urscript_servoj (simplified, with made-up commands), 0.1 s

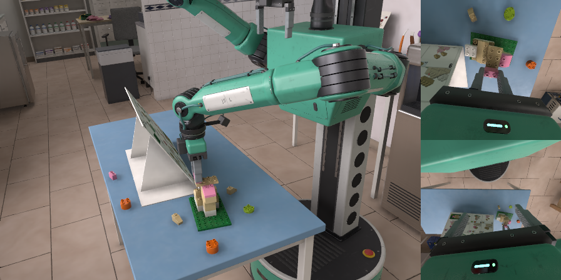R joints 128 17 -67 115 -42 100 -70, 259 -5 467, 0 0 -100, 0 100 0, 110. L joints 106 21 -113 92 105 -73 44, 604 61 133, 0 0 -100, 37 93 0, 30. Torso joints 510. Base. Camera 1025 807 645, -48 -76 -43, -83 56 -6
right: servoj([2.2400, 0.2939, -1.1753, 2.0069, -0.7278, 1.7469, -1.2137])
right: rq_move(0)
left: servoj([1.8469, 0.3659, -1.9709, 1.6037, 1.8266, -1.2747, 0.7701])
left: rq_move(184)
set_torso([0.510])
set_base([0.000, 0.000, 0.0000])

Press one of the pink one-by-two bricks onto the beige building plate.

right: servoj([2.2400, 0.2938, -1.1751, 2.0038, -0.7276, 1.7491, -1.2155])
left: servoj([1.8439, 0.3667, -1.9720, 1.6042, 1.8246, -1.2727, 0.7702])
left: rq_move(253)
set_base([0.000, 0.000, -0.0004])
